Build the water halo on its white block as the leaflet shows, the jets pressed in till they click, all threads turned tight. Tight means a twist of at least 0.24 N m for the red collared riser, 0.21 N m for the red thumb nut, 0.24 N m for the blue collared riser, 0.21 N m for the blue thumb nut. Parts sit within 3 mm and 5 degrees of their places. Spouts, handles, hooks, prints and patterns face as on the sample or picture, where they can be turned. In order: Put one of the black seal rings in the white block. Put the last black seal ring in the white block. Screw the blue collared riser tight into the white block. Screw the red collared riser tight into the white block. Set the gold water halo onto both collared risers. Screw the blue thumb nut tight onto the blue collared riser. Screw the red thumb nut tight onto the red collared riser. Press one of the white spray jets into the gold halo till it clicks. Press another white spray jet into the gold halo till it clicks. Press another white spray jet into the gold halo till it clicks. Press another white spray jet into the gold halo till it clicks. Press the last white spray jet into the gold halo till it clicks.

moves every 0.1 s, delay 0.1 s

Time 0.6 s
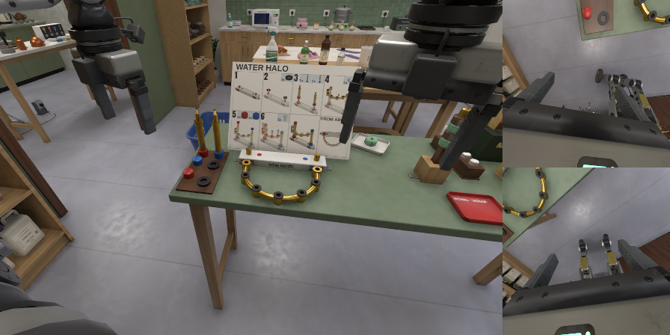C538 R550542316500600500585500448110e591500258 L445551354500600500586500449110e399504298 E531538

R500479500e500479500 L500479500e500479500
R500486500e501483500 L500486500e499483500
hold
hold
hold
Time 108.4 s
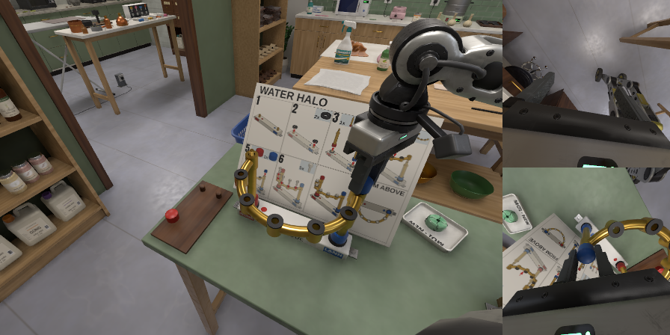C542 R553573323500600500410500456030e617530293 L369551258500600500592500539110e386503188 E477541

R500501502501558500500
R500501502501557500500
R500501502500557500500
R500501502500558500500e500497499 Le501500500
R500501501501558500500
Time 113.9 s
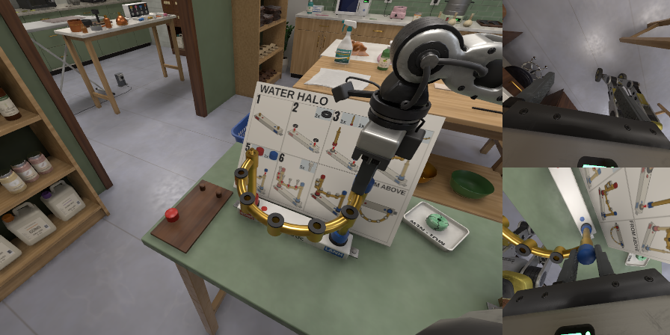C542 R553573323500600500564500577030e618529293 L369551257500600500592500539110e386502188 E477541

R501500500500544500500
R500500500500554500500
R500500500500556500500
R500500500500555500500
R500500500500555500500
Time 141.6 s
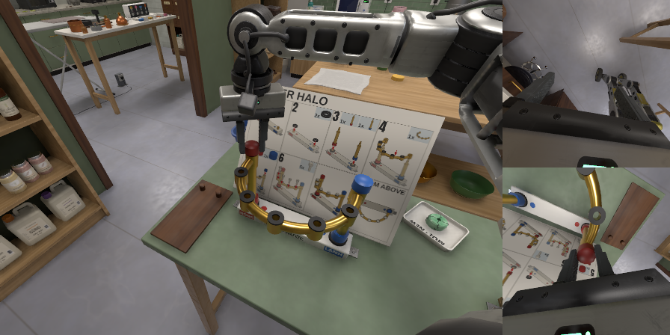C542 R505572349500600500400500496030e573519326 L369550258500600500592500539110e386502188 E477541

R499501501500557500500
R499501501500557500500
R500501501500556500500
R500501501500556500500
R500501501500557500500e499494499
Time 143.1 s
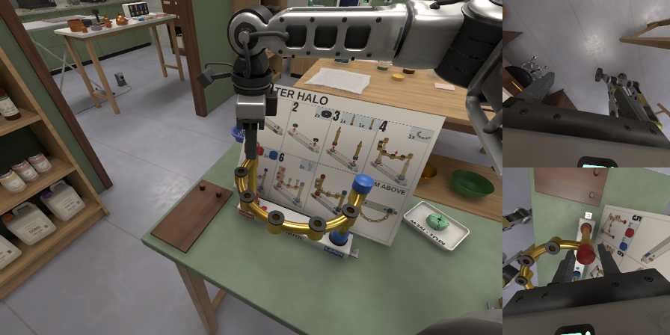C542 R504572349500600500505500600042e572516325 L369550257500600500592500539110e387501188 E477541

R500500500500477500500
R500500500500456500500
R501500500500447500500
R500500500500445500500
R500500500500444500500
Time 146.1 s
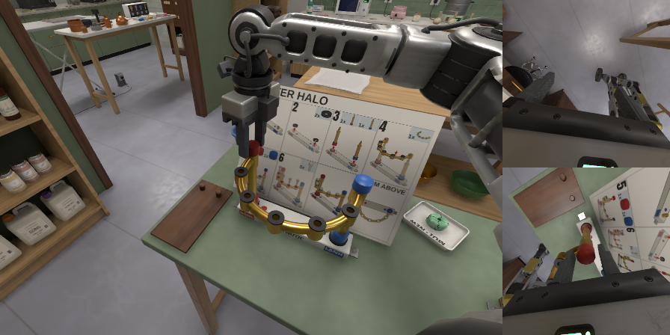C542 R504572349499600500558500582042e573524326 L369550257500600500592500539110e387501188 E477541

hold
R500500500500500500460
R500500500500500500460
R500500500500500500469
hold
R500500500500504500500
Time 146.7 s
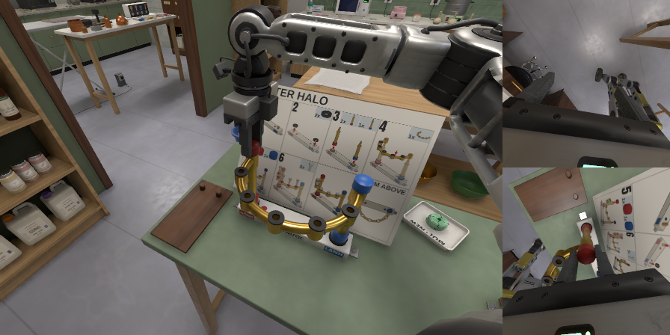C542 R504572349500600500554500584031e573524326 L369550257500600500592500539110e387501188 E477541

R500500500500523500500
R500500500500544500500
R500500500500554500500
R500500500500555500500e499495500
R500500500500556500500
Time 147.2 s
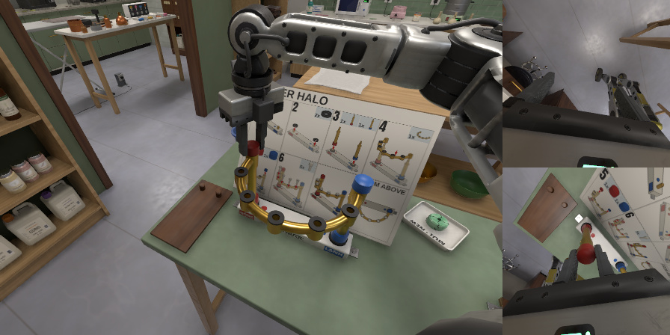C542 R504572349500600500589500545031e573524326 L369550257500600500592500539110e387501188 E477541

R500500500500556500500
R500500500500556500500
R499500500500556500500
R499500500499556500500
R499500500500556500500e501495499
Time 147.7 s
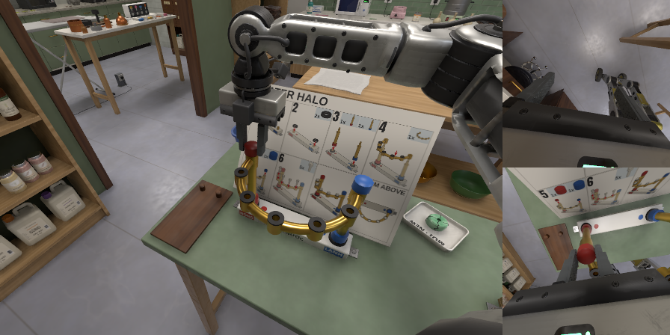C542 R505573349500600500578500438031e573523326 L369551258500600500592500539110e386502188 E477541

R499500500500556500500
R499500500500555500500
R499500500500555500500
R499500501500556500500
R499500501500556500500
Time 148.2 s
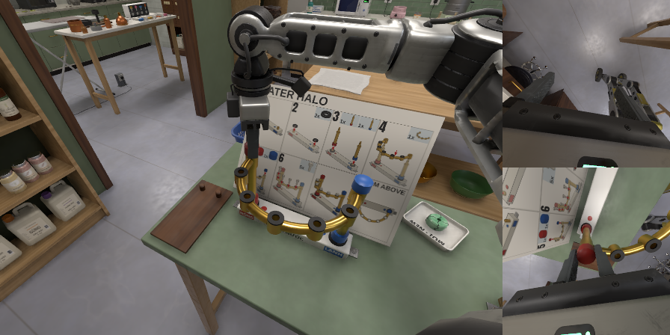C542 R505573349500600500487500401031e573522326 L369551258500600500592500539110e386502188 E477541

R499500501500556500500e500494499
R499500501500556500500
R499500501500556500500
R499500501500556501500
R499500501500556501500
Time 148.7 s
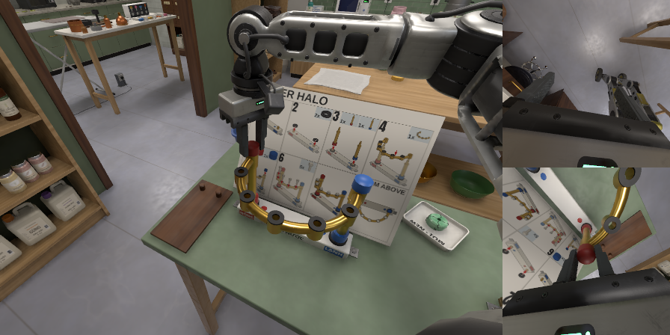C542 R505573349500600500413500451031e573520326 L369550258500600500592500539110e386501188 E477541

R499500501500556500500
R499500501500556500500
R499500501500556500500e500494499
R500500501500556500500
R500500501500556500500
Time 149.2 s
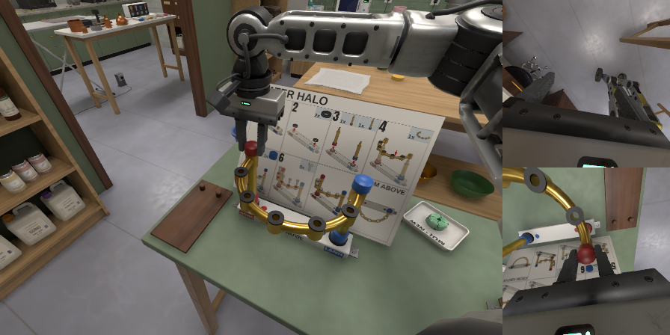C542 R504573349500600500419500559031e572518325 L369550258500600500592500539110e386501188 E477541

R500500501500556500500
R500500501500556500500
R500500501500552500500
R500500501500533500500
hold
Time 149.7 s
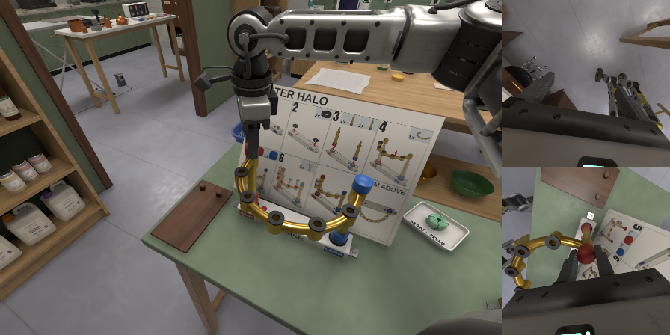C542 R504573349500600500496500600031e573517325 L369551258500600500592500539110e387502188 E477541

hold
hold
R500500501500500500511
hold
R500500500
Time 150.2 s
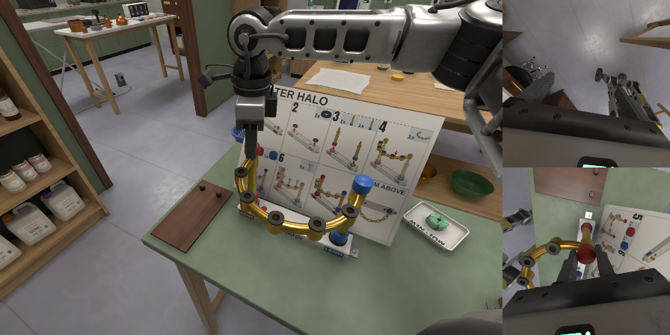C542 R504573349500600500507500600042e572517325 L369551258500600500592500539110e387502188 E477541

hold
R500500499500487500500
R500500500500466500500e500500500
R500500500500450500500
R500500500500445500500
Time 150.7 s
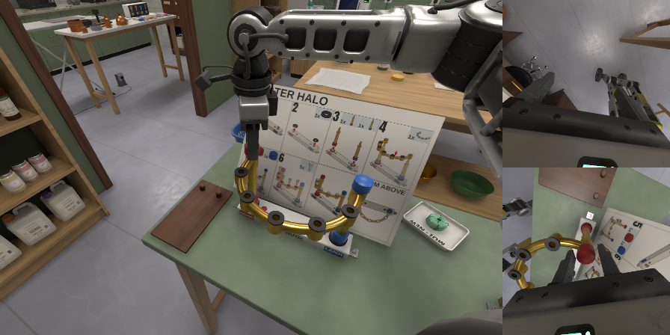C542 R504573349500600500475500597042e572517325 L369551257500600500592500539110e386502188 E477541

R500501500500445500500
R500500500500445500500
R500500500500444500500e501502500
R500500500500444500500
R500500500500445501500
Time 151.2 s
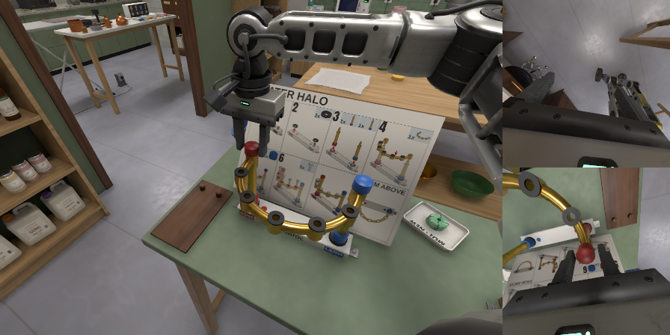C542 R504573349500600500408500538042e572519326 L369551257500600500592500539110e387502188 E477541

R500500500500445501500
R500500500500444500500e500500500
R500500500501444500500
R500500500501445500500
R501501500500445500500
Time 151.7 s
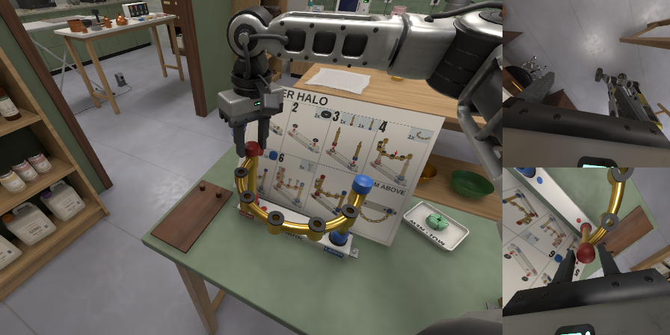C542 R504573349500600500420500440042e573520326 L369551257500600500592500539110e387502188 E477541

R500500500500444500500
R500500500500444500500
R500500500500445500500
R500500500500445500500e499498500
R500500500500444500500
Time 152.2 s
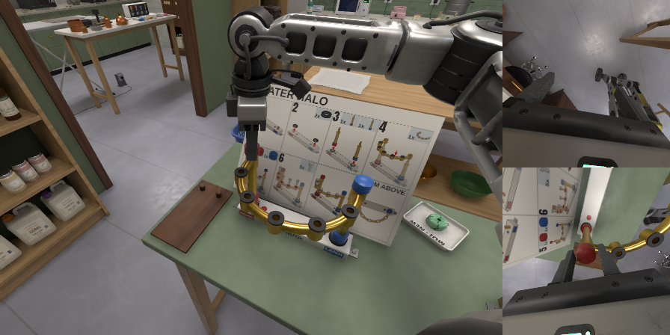C542 R504573349500600500509500400042e573522326 L369551258500600500592500539110e387502188 E477541

R499499500500444500500
R500500500500445500500
R500500500500445500500
R500500500500444500500
R500500500500444500500
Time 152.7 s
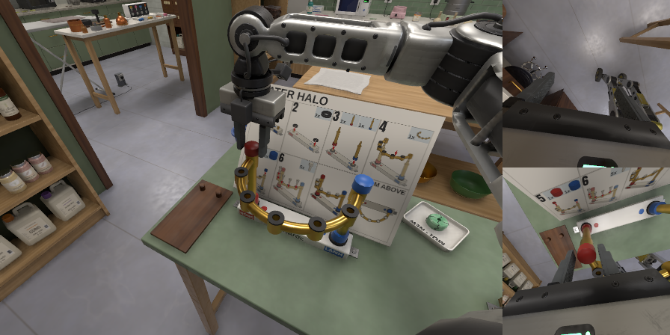C542 R504573349500600500594500466042e573523326 L369550257500600500592500539110e387502188 E477541

R500501500500445500500
R500500500500445500500e500500500
R500500500500444500500
R500500500500444500500
R500500500500457500500
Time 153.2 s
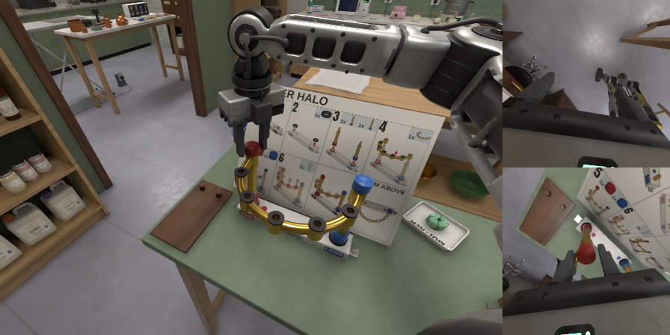C542 R504573349500600500584500555042e573524326 L369550257500600500592500539110e387501188 E477541

R500500500500479500500
hold
hold
R500500500500500500460
R500500500500500500460
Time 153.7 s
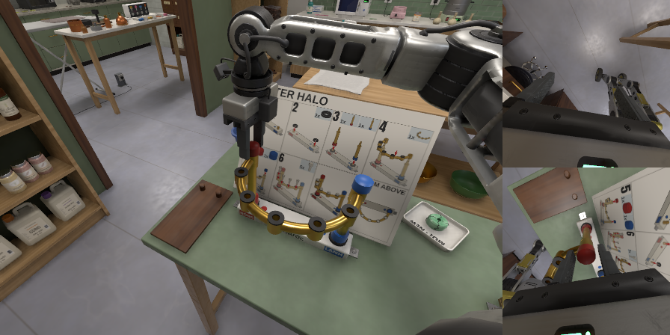C542 R504573349500600500556500583042e573525326 L369551257500600500592500539110e387502188 E477541

R500500500500500500469
hold
R500500500500513500500
R500500500500534500500
R500500500500550500500e499495500
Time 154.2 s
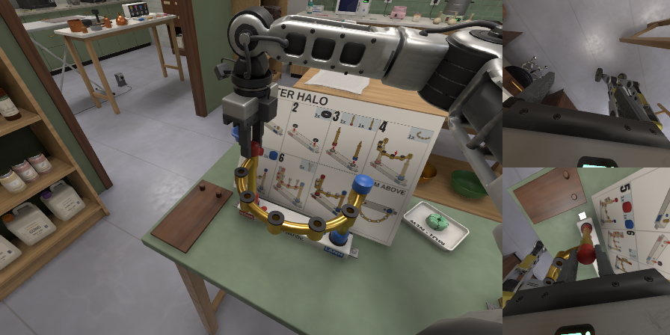C542 R504573349500600500567500574031e573525326 L369551257500600500592500539110e387502188 E477541

R500500500500555500500
R500500500500555500500
R500500500500555500500
R500500500500556500500
R499500500500556500500
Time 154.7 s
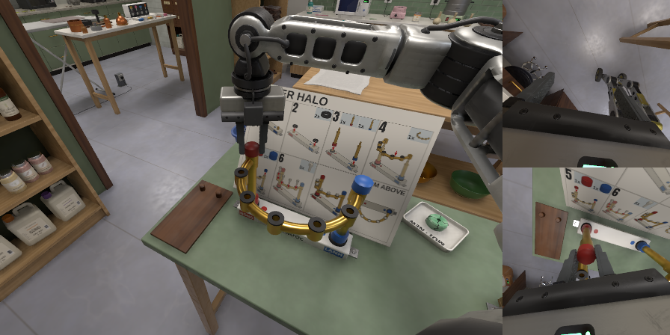C542 R505573349500600500600500493031e573524326 L369551257500600500592500539110e386502188 E477541

R499500500500555500500e498495500
R499500500500555500500
R499500500500556500500
R499500500500556500500
R499500500500556500500
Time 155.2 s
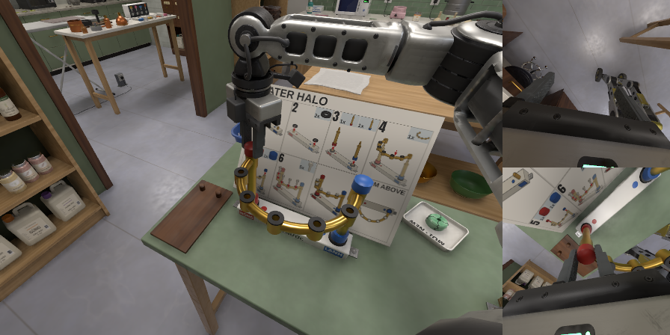C542 R505573349500600500536500407031e573522326 L369551258500600500592500539110e386502188 E477541

R499500500500555500500
R499500501500555500500e498496500
R499500501500556500500
R499500501500556500500
R499500501500556501500
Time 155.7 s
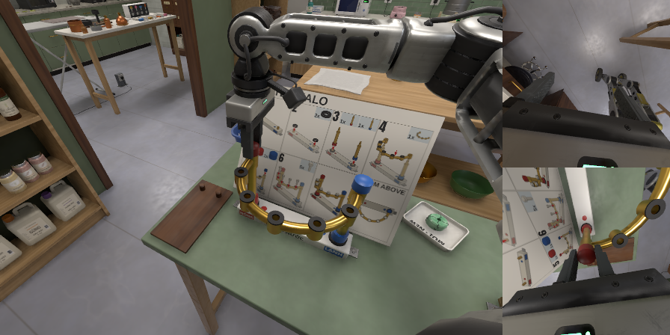C542 R505573349500600500439500421031e573521326 L369550258500600500592500539110e386502188 E477541

R499500501500556501500e501495499
R499500501500556500500
R499500502500555501500
R499500502500555501500
R499500502500556500500
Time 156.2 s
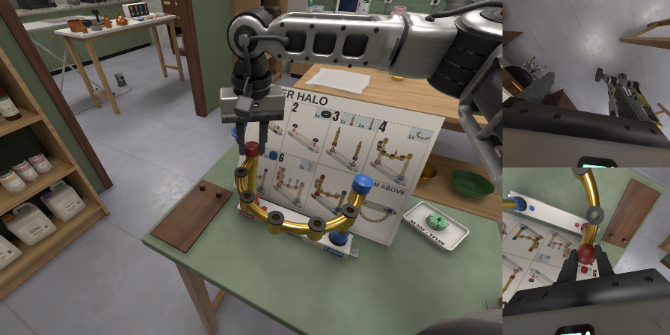C542 R505573349500600500400500501031e573519326 L369550258500600500592500539110e386502188 E477541

R500500502500556501500
R500500501500556501500e501495499
R500500501500556500500
R500500501500556500500
R500500501500556500500
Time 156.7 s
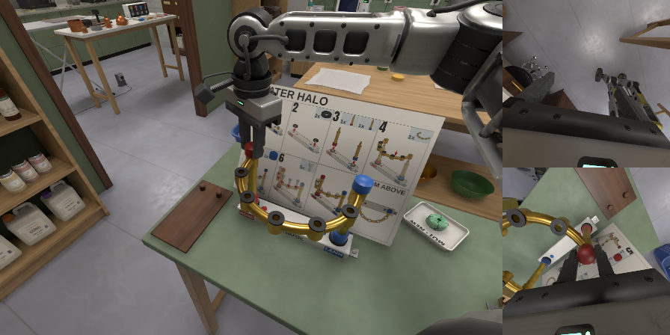C542 R504573349500600500449500586031e573518325 L369551258500600500592500539110e387502188 E477541

R500500501500543500500
R500500501500521500500
R500500501500506500500
hold
hold
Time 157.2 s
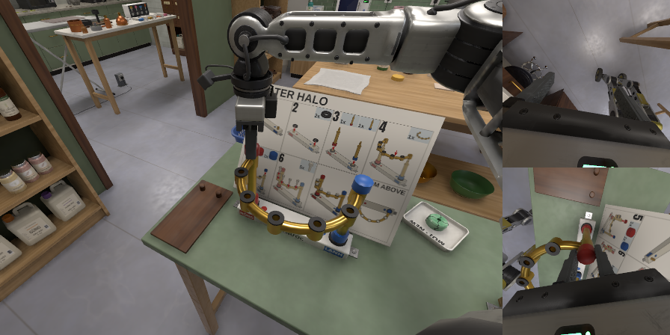C542 R504573349500600500507500600031e572517325 L369551258500600500592500539110e387502188 E477541

R500500501500500500511
hold
R500500500
hold
R500500499500487500500
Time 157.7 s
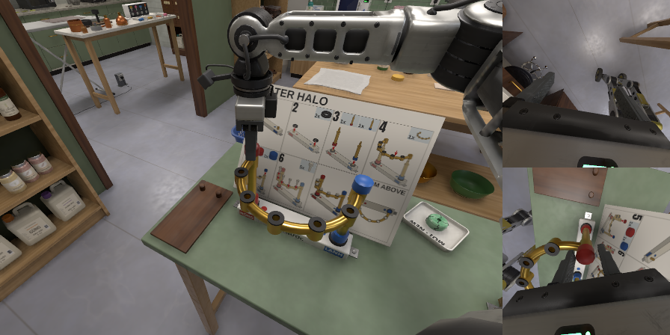C542 R504573349500600500507500600042e572517325 L369551258500600500592500539110e386502188 E477541

R500500500500466500500
R501500500500450500500e500500500
R501500500501445500500
R500500500501445500500
R500500500500445500500
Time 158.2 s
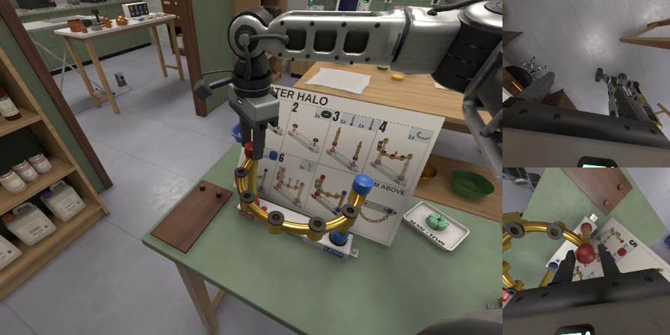C542 R505573349500600500438500579042e573518325 L369551258500600500592500539110e387502188 E477541

R500500500500444500500
R500500500500444500500
R500500500500444500500
R499500500500445500500e499499500
R500501500500445500500
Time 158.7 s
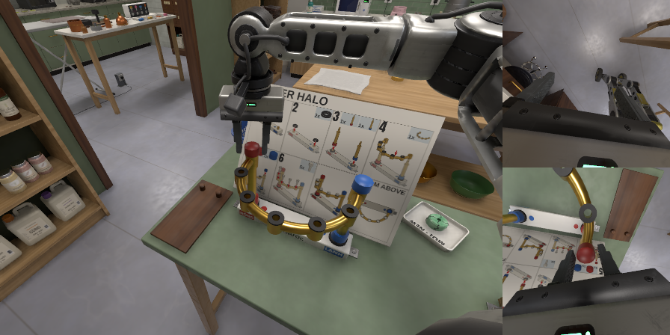C542 R505573349500600500401500487042e573520326 L369551258500600500592500539110e386502188 E477541

R500500500500444500500
R500500500500444500500
R500500500500445500500
R500500500500445500500
R500500500500444500500
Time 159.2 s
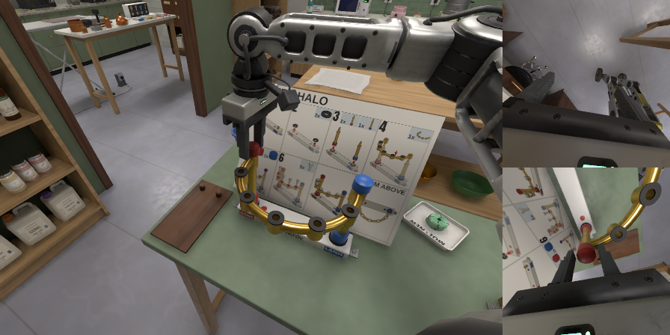C542 R504573349500600500459500409042e573522326 L369550257500600500592500539110e387501188 E477541

R500500500500444500500e500500500
R500500500500445500500
R500500500500445500500
R500500500500444500500
R500500500500444500500
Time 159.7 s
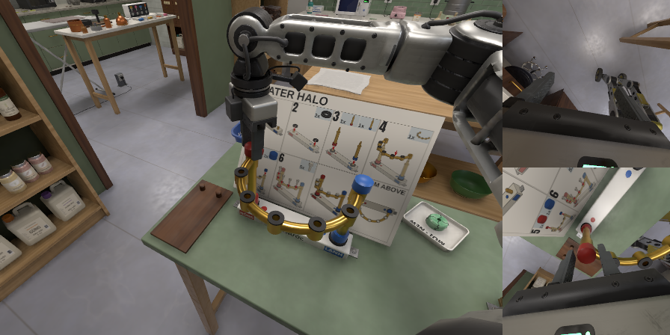C542 R504573349500600500557500418042e573523326 L369551257500600500592500539110e387502188 E477541

R500500500500445500500
R500500500500445500500e500500500
R500500500500445500500
R500500500500444500500
R500501500500444500500
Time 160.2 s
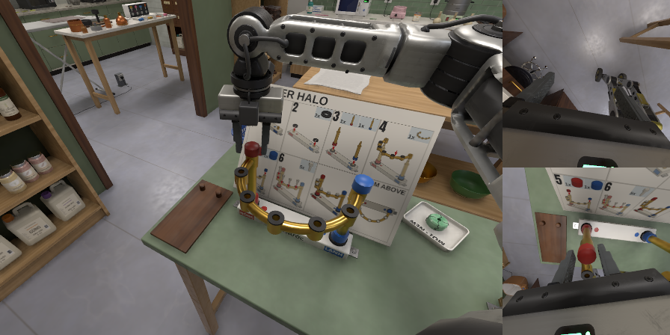C542 R504573349500600500600500506042e573524326 L369551258500600500592500539110e387502188 E477541

R500500500500445500500
R500499500500445500500
R500500500500457500500e499497500
R500501500500478500500
R500500500
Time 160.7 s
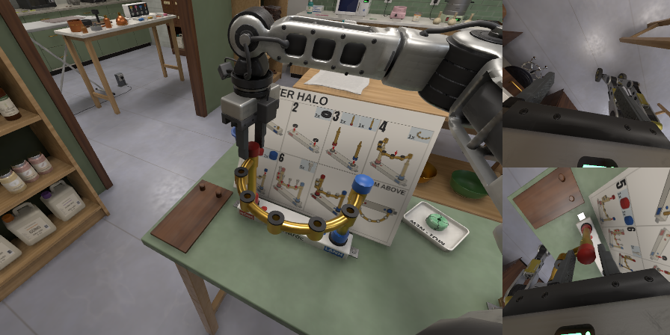C542 R504573349500600500560500580042e573524326 L369550258500600500592500539110e387502188 E477541

hold
R500500500500501500460
R500500500500500500460
R500500500500500500464
hold
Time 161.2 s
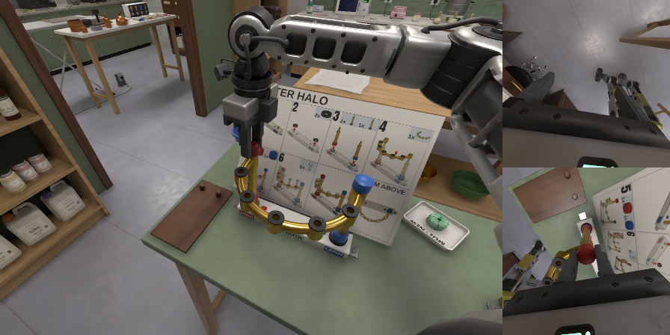C542 R504573349500600500556500583030e573524326 L369550258500600500592500539110e387501188 E477541

R500500500500512500500
R500500500500533500500
R500500500500549500500
R500500500500554500500
R500500500500554500500
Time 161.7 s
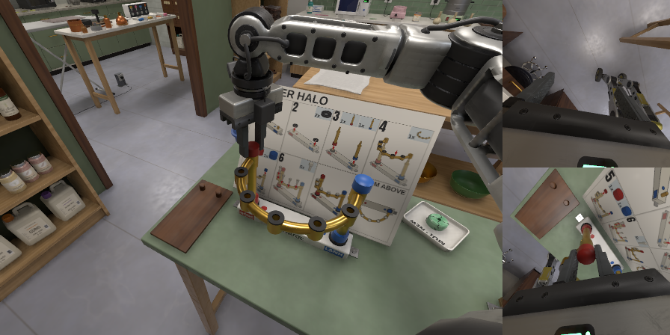C542 R504573349500600500590500544030e573524326 L369550257500600500592500539110e387501188 E477541

R500500500500554500500
R500500500500554500500
R500500500500554500500e499496500
R499500500499554500500
R499500500499554500500
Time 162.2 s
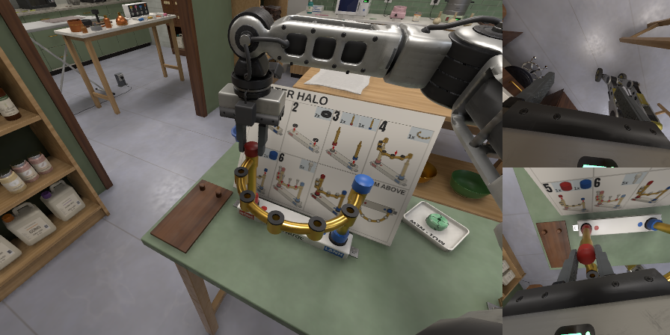C542 R505573349500600500590500457030e573523326 L369550257500600500592500539110e386501188 E477541

R499500500500555500500
R499500500500555500500
R499500501500544500500
R500500501500524500500
hold
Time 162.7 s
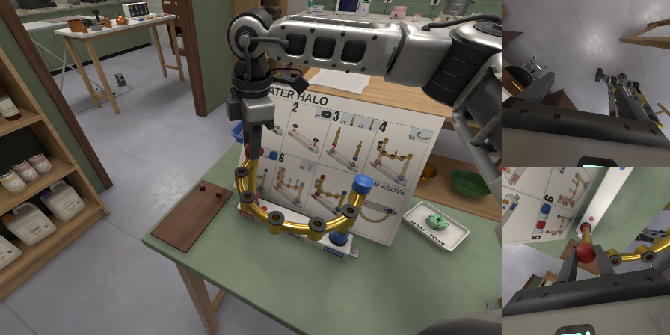C542 R504573349500600500522500402032e573523326 L369551258500600500592500539110e387502188 E477541

R500500501500503500500
hold
hold
R500500501500501500515
hold
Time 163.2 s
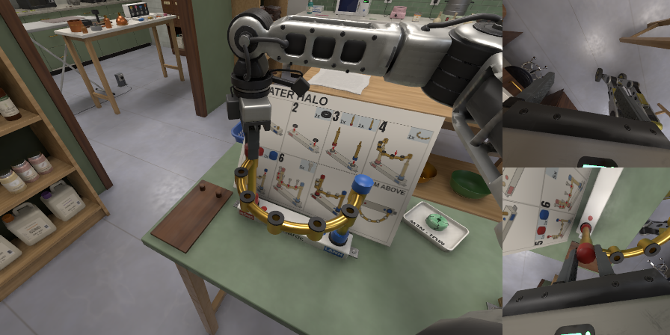C542 R504573349500600500515500401031e573523326 L369551258500600500592500539110e386502188 E477541

hold
hold
R500497499e501495499
R500491499
R502483500
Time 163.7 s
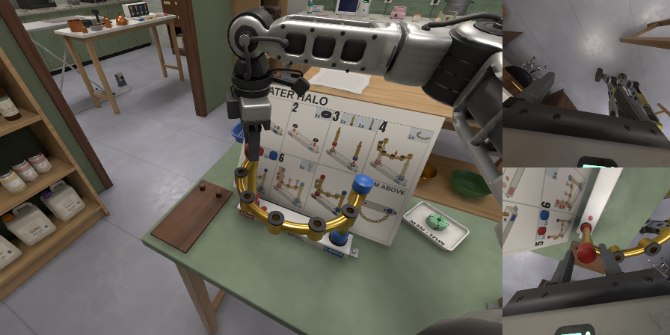C542 R504572349500600500514500401046e573521326 L369550257500600500592500539110e387502188 E477541

R504475500500499500500
R512475501500496500490
R524481501500491500500
R536488502500487500500
R546492503500484500500
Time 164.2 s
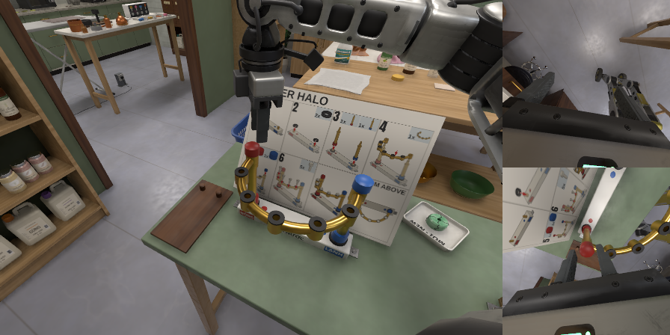C542 R512561349500600500524500403036e580518323 L369550258500600500592500539110e387501188 E477541

R550493503500483500500
R551493503500483500500
R552493503500482499500
R552493503500482499500
R551493503500482499500
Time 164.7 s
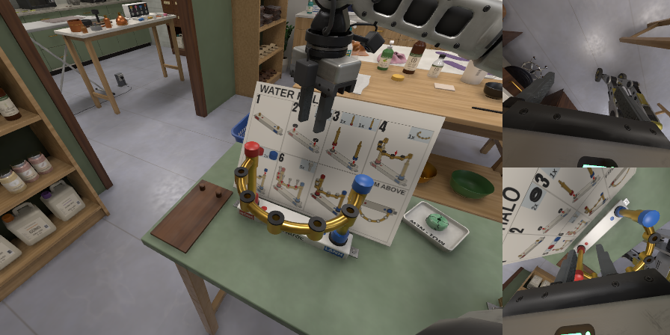C542 R539557351500600500553500415036e600521312 L369550257500600500592500539110e387502188 E477541

R551493503500482500500
R551493503500482500500
R552493503500482499500
R552493503500482499500
R551493503500482500500
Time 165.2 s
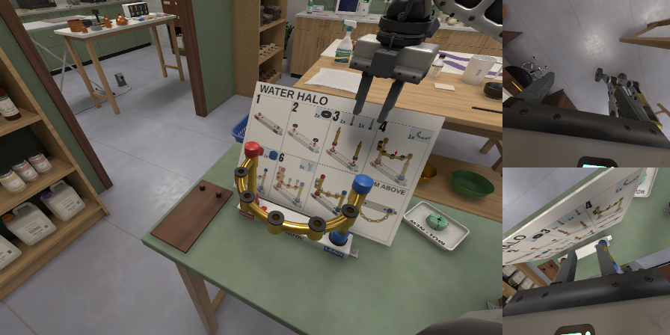C542 R567554352500600500578500437036e612525300 L369550257500600500592500539110e386502188 E477541

R551493503500482500500
R551493503500481499500
R546494502500483499500
R537495502500486499500e506497490 Le500500500
R531496502500489499500e504495492
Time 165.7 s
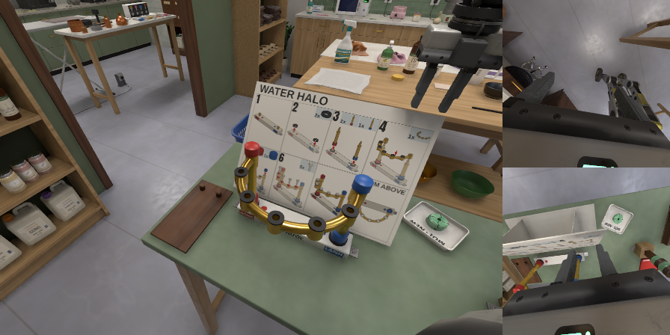C542 R591550353499600500593501463036e617527293 L369550258500600500592500539110e386502188 E477541

R524496502500491500500e503495494 Le500500500
R518499501500494500500e501496496
R509499501
R503499500500499499500
hold
